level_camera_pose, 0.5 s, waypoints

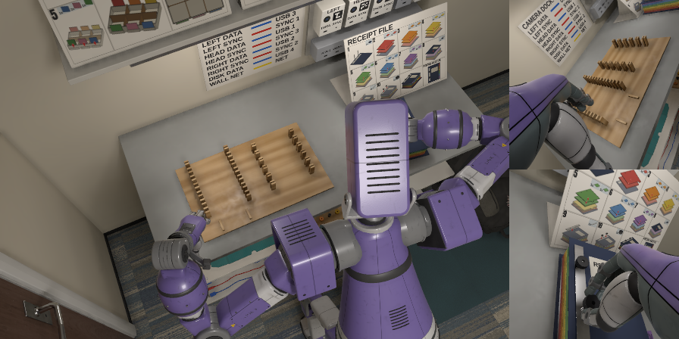R 411 1328 821, 0 100 0, 19 0 98, 15, tips 15 31 124, 23 61 125, 6 62 125, -10 44 55. L -193 1177 397, 0 100 0, -20 0 -98, 96, tips 15 12 123, 21 -106 124, 4 -106 125, -13 -107 122. Base. Camera 1432, -3 89 46, 100 4 0
R603832455500600500519500598015t500500500i500500500m500500500r500500500 L452794349500600500480500402096t500500500i500500500m500500500r500500500 B500500500

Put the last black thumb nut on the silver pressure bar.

R603835455500600500519500598001t500506498i499498499m501496498r500499500
